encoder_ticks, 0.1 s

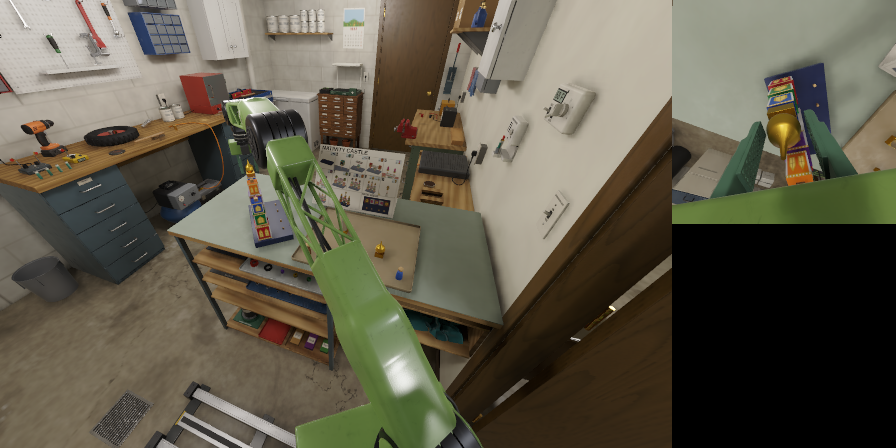R joints -16 55 45 0 80 10, 1070 297 223, 0 0 -100, 11 -99 0, 51. Torso joints 637. Base. Head -14 38. Camera 24 173 691, 77 -20 -61, -25 -97 0
1862,2673,2556,2051,2962,2162,51,637,0,0,2048,1885,2479

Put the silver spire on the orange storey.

1862,2671,2538,2051,2982,2162,51,637,0,0,2048,1884,2478
